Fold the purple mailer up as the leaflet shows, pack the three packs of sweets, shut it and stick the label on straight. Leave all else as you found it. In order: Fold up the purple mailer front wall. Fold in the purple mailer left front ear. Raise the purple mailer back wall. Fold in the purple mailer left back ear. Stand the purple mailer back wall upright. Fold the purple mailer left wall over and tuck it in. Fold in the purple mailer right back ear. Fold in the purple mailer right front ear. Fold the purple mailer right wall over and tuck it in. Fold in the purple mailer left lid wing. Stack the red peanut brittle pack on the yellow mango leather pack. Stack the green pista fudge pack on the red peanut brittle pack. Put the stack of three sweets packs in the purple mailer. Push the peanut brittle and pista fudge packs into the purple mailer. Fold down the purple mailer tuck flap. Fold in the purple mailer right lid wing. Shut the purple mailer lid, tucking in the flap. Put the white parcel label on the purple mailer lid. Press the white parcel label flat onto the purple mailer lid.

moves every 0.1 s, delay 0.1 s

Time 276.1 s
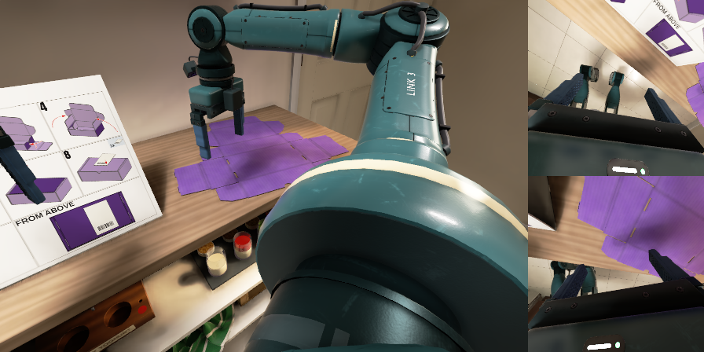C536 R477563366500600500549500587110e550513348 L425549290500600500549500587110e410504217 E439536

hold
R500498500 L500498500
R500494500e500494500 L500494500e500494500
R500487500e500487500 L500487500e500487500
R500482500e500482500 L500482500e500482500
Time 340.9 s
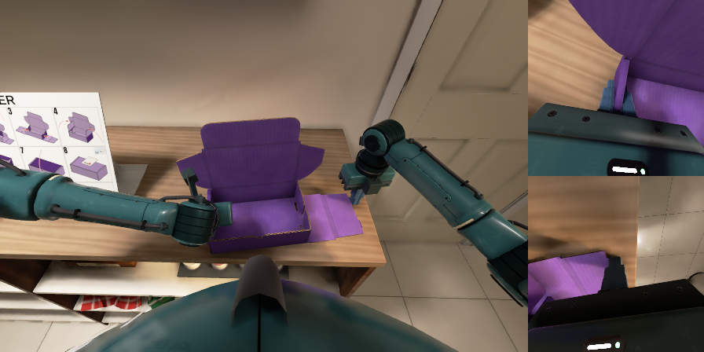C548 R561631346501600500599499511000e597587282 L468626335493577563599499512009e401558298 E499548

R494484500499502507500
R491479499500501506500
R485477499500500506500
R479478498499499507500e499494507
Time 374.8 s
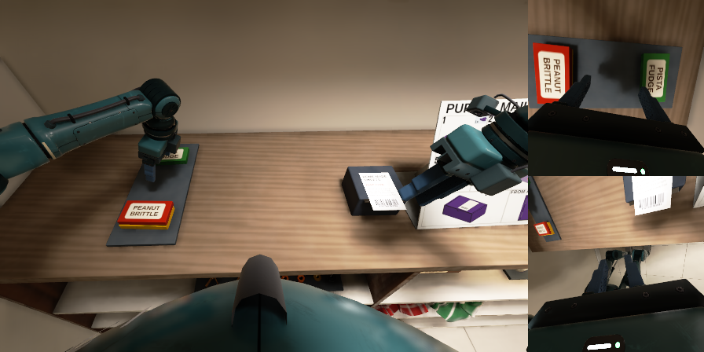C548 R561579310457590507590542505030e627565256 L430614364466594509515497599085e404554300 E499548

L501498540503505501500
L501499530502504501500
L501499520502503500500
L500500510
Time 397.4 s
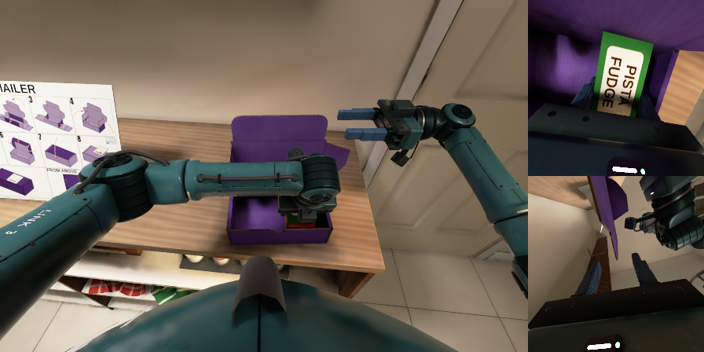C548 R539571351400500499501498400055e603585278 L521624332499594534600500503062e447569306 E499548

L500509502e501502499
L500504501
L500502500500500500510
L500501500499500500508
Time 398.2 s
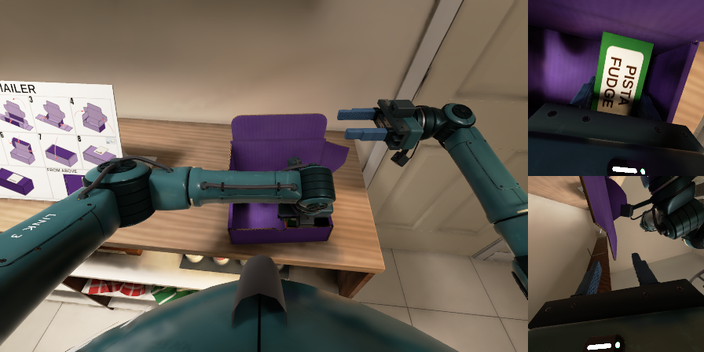C548 R539571351400500499501498400055e603585278 L521630332499594534600500503070e447570305 E499548

hold
hold
L500496500
L500491500
L500489500
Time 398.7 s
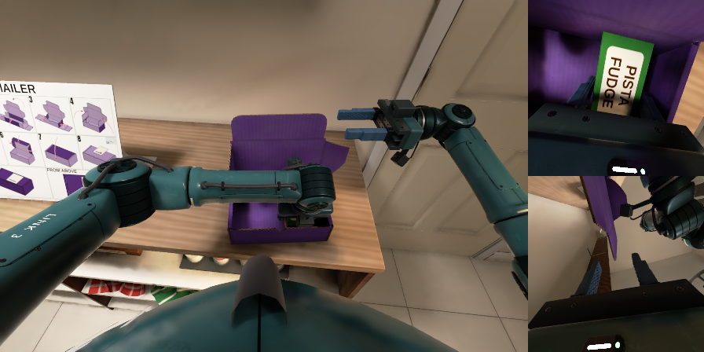C548 R539571351400500499501498400055e603585278 L521629332499594534600500503070e447570305 E499548

L499490500500500500460
L499494500500500500460
L500498500500500500460
L501499499500500500490
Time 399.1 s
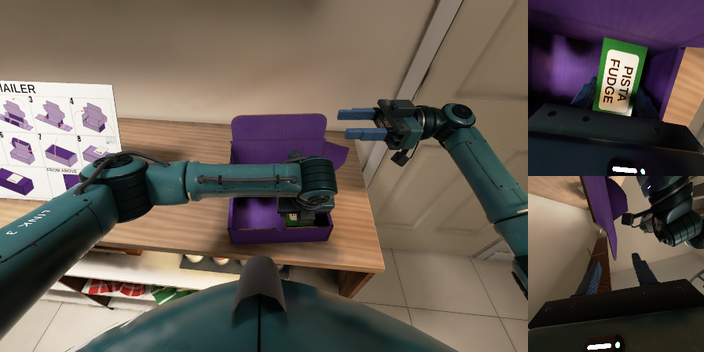C548 R539571351400500499501498400055e603585278 L521625332499594534600500503062e447568306 E499548

L501499499500500500490
L500499500500500500490
hold
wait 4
L496496498
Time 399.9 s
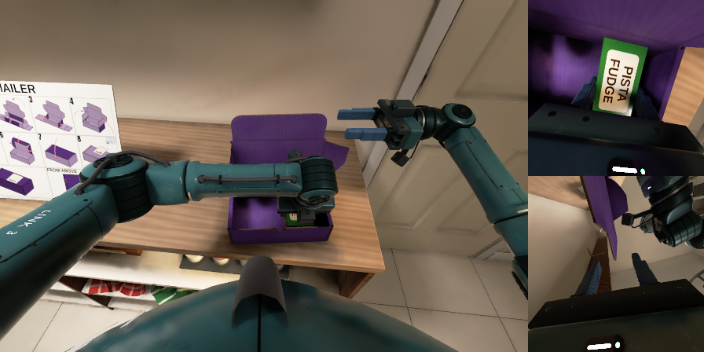C548 R539571351400500499501498400055e603585278 L521625332499594534600500503062e447568306 E499548

L489494497
L479494498
L470496498
L467499498
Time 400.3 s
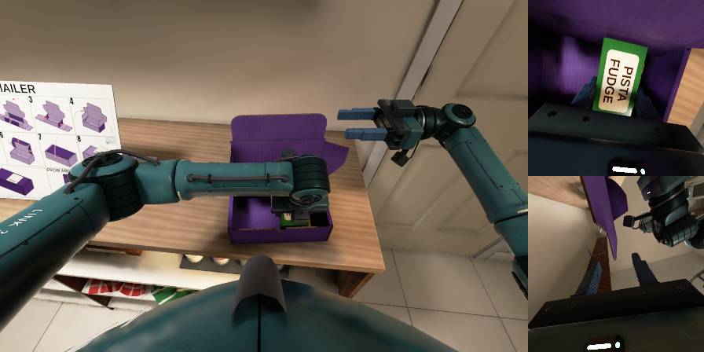C548 R539571351400500499501498400055e603585278 L515623331499594534600500503062e438568306 E499548

L467503499e469498497
L475508500e477499497
L483510501e484502496
L493510501e494503497
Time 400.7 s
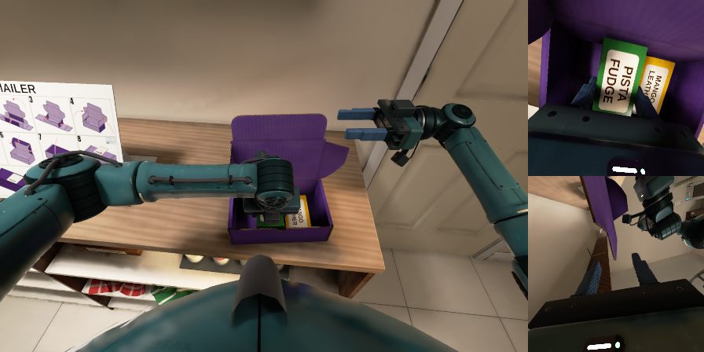C548 R539571351400500499501498400055e603585278 L503625331499594534600500503062e428568305 E499548

L498509501
L500509501
L500509500
L500506500
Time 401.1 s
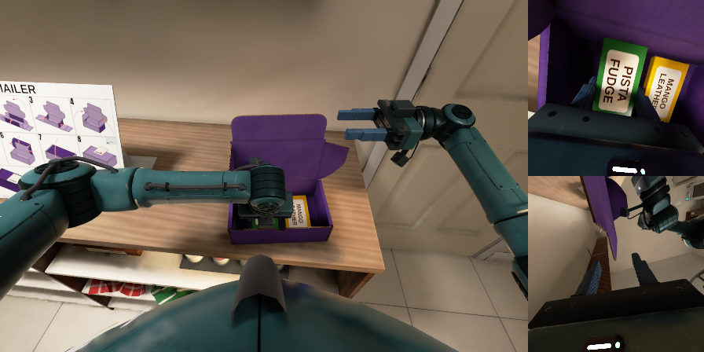C548 R539571351400500499501498400055e603585278 L501629332499594534600500503062e427569304 E499548

hold
hold
R487500498499500500495
R474500496498499500500
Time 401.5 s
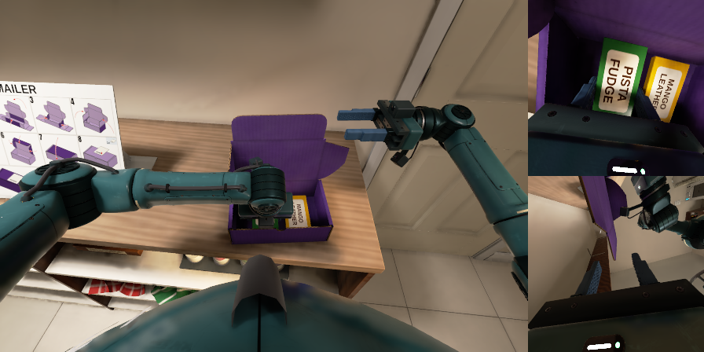C548 R539571351400500499501498400055e603585278 L501629332499594534600500503062e427570304 E499548

R474501497
R482501499499500500460
R491500500499500500460
R497500500500500500460
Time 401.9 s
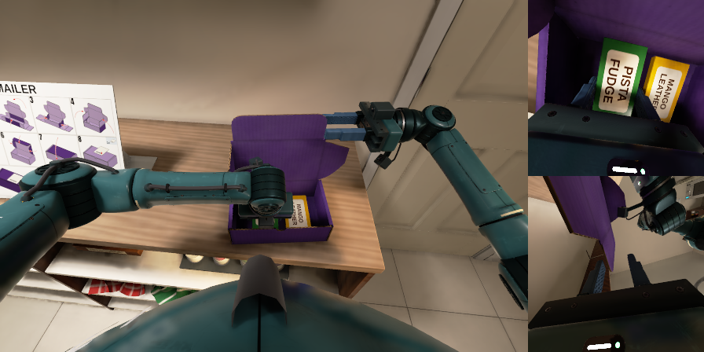C548 R529571349400500498502496400036e600587279 L501629332499594534600500503062e427570304 E499548

R500500501
hold
hold
hold
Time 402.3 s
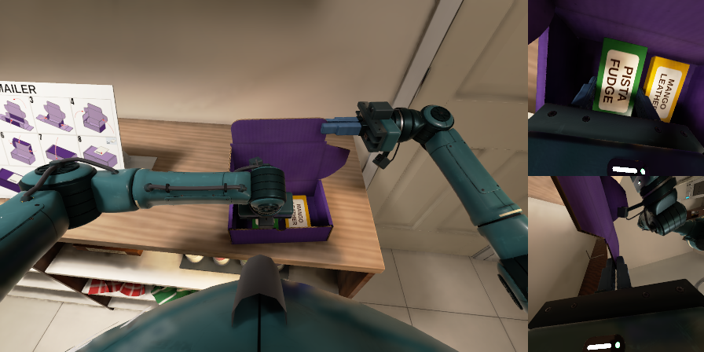C548 R529571349400500498502497400003e600588279 L501629332499594534600500503062e427570304 E499548

hold
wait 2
R501501493520500500500
R501503486541500501500
R501506484549500501500
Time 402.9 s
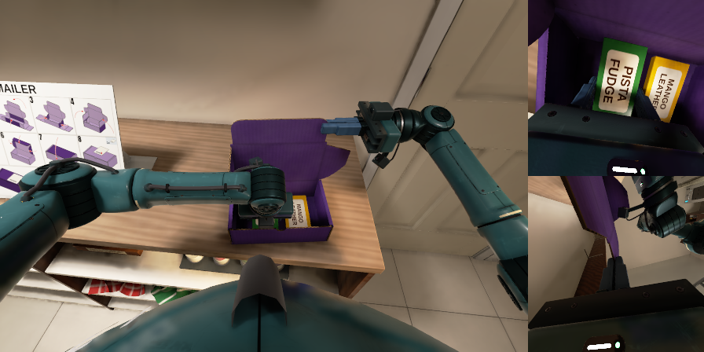C548 R529571348400500498502509400002e599589278 L501629332499594534600500503062e427570304 E499548

R500509485551500501500
R500512488551500501500
R500514490551500501500
R500516493551500500500
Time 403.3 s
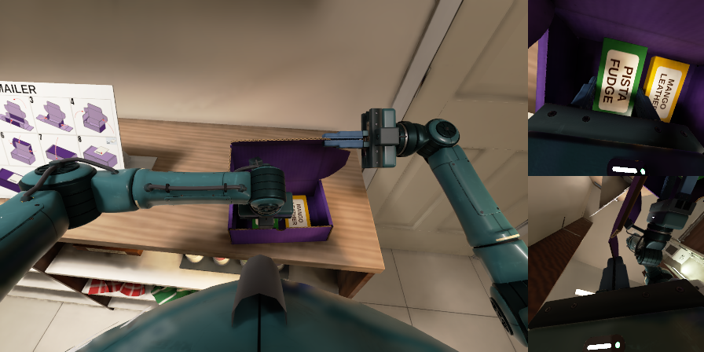C548 R529574341400499498501574433002e596595271 L501629332499594534600500503062e427570304 E499548

R500518496551500500500
R500518500550500501500
R499519502550500501500
R499518506551501500500
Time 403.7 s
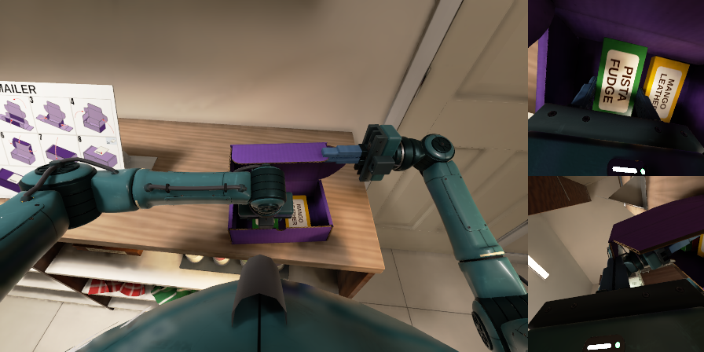C548 R529582339400499498499600502002e590601267 L501629332499594534600500503062e427570304 E499548

R499516508547501500500
R499510506529501500500
R500503502507501499500
R500494498481501499500
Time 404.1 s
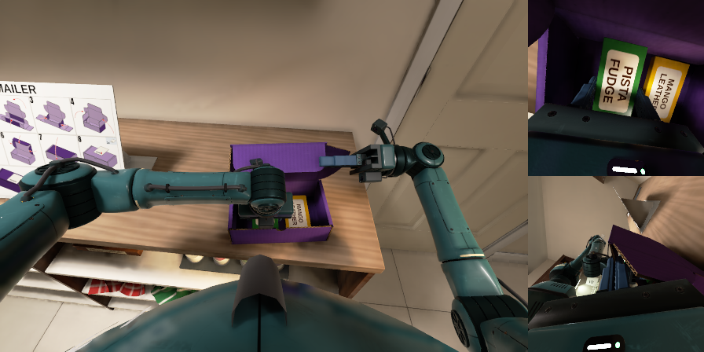C548 R529588340400499498498580560002e585603268 L501629332499594534600500503062e427570304 E499548

R500487495460500499500e515495496
R500484496452500499500
R500483498451500499500
R500484501453500499500
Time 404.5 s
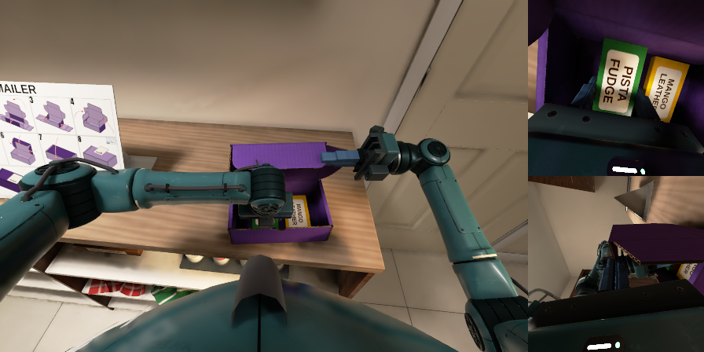C548 R529583339400500498500599515002e590601267 L501629332499594534600500503062e427570304 E499548

R499486503459500499510
R499492503476500499509
hold
R501500501
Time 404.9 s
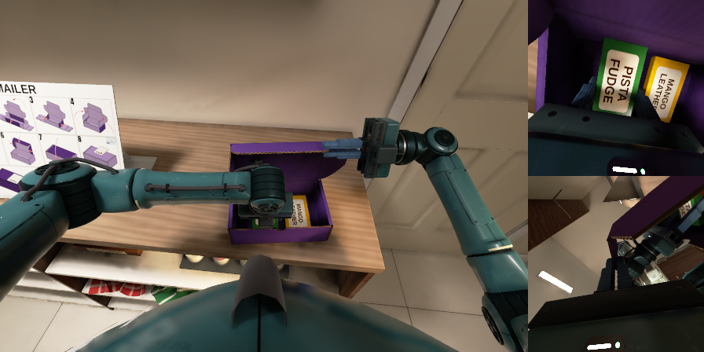C548 R529577339400500498501592460010e594598269 L501629332499594534600500503062e427570304 E499548

R501501501500500501509
hold
hold
hold
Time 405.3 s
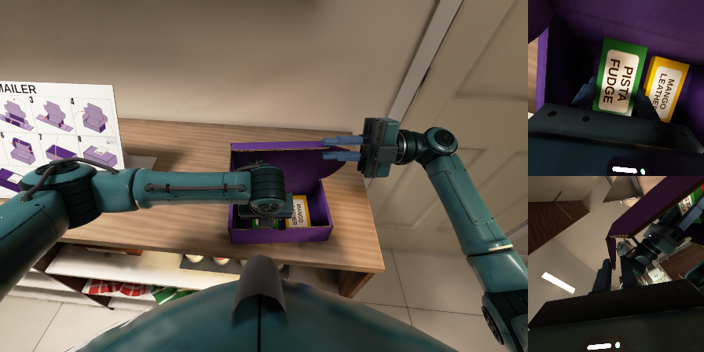C548 R529577339400500498501591459020e594598269 L501629332499594534600500503062e427570304 E499548

R503500501
R515499501500500499500
R530499504501501498500
R539500511506502495500
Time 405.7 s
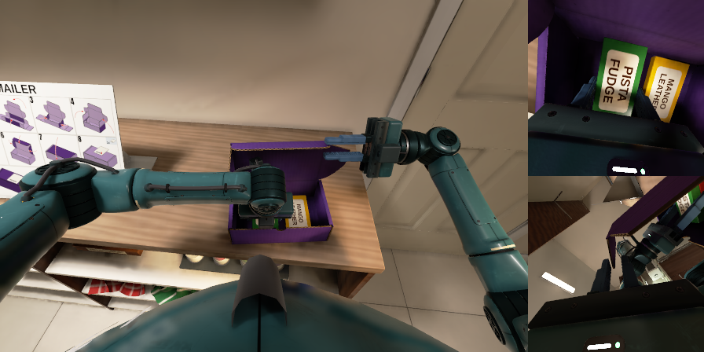C548 R532577339400500498501591459020e596597269 L501629332499594534600500503062e427570304 E499548

R541502519512503490480
R535506528518504485500
R527511534521505482500
R514520531519505483500
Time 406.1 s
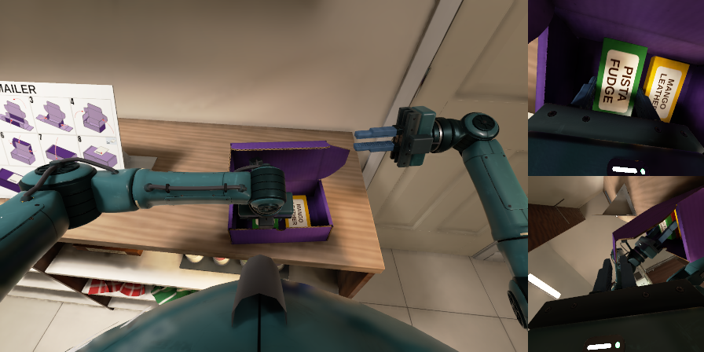C548 R548578347401514504513596475011e602590273 L501629332499594534600500503062e427570304 E499548

R502530523514504487500
R490539512508503493500
R483543504
R484535501
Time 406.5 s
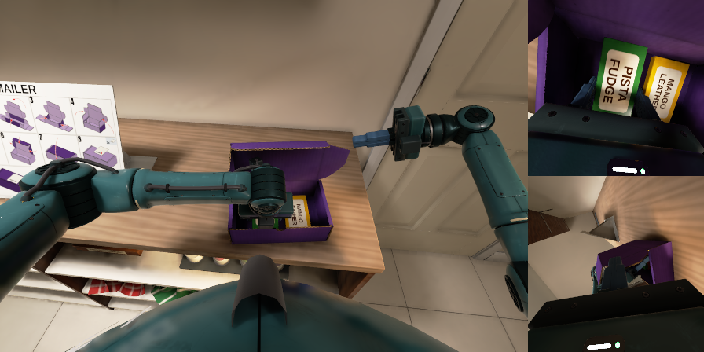C548 R549592357406531515531595495000e599591275 L501629332499594534600500503062e427570304 E499548

R489523498
R494512486
R496505474
R496504469500501500500
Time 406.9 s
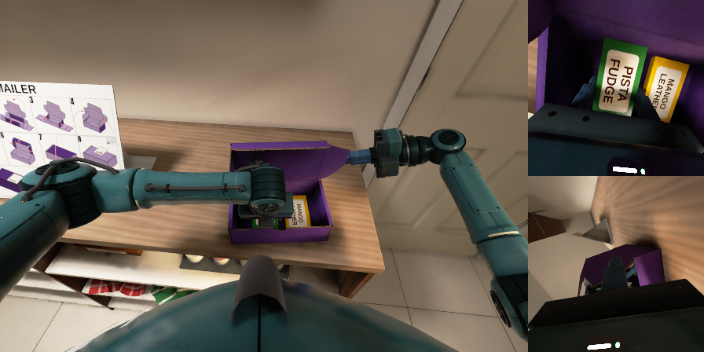C548 R545601354406531515531595495000e598594272 L501629332499594534600500503062e427570304 E499548

R494505470500502500500
R490508474499505500500e508508467
R487508481500508500500
R483504489500510501500
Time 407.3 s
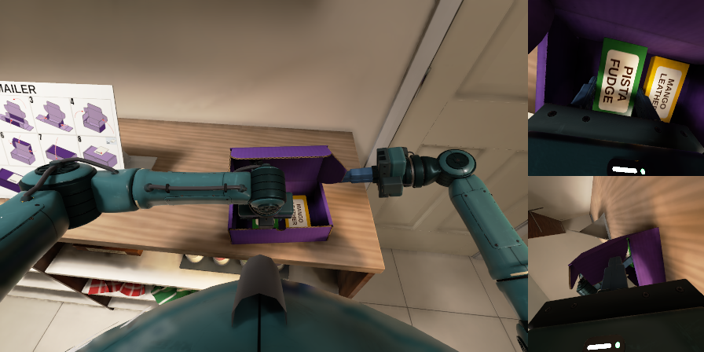C548 R542603342407531519531595494000e602598258 L501629332499594534600500503062e427570304 E499548

R480500495500511501500
R477497499500510500500
R475495502500510500500
R475496506500510500500
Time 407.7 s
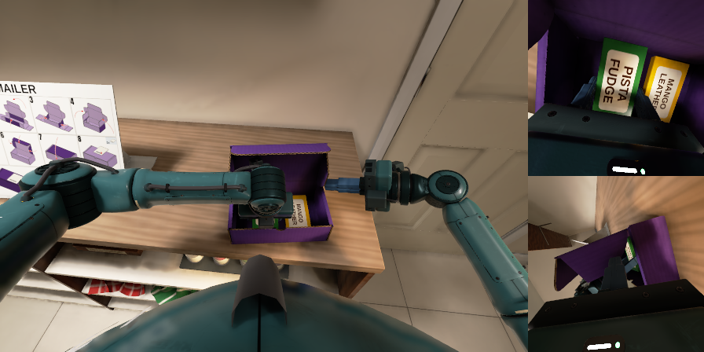C548 R534603339411531534529595489000e600601249 L501629332499594534600500503062e427570304 E499548

R477498510500510501500
R483498517500509501500
R488499521500507500500
R494500515500504500500
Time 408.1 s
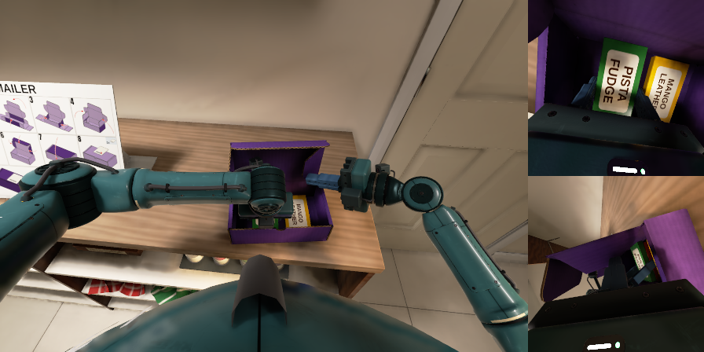C548 R524602344418531548527595484000e594605251 L501629332499594534600500503062e427570304 E499548

R499500504500501500500
R510501487500494500500
R520503476500488500500
R531507481499485500500
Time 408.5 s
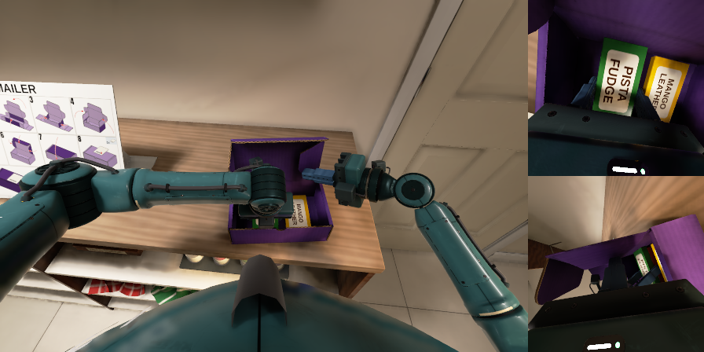C548 R525602344417531547527595485000e596604250 L501629332499594534600500503062e427570304 E499548

R534508492500484500500
R524504499500489500500
R509502500500496500500
R501501500
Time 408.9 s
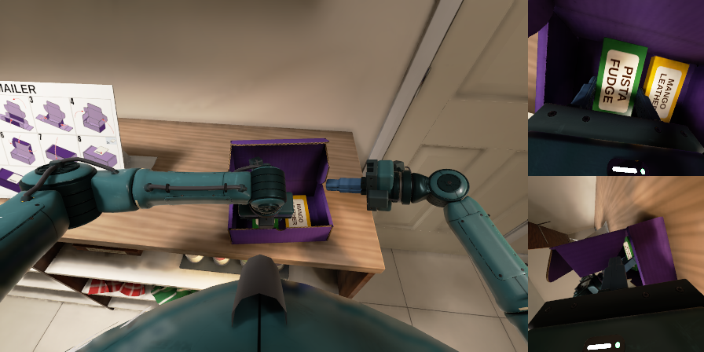C548 R537604339410531530529595490000e602600250 L501629332499594534600500503062e427570304 E499548

hold
hold
hold
L500500500500500500500
hold
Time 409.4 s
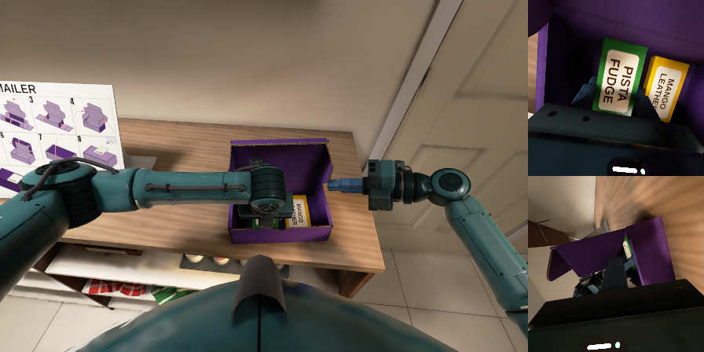C548 R537604339410531530529595490000e602600250 L501629332499594534600500503062e427570304 E499548

hold
hold
R509500510500498499500 L500500500500500500510
R518501521499494498500
